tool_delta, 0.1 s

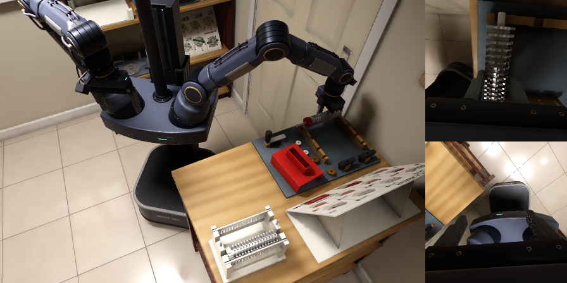R -288 619 622, 9 100 -3, -97 9 22, 100. L 420 891 823, 0 100 0, 36 0 -93, 37. Base. Camera 969, -2 79 62, 100 3 0

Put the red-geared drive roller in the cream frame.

R526479528519502502467 L479514453500500500463 B500500500
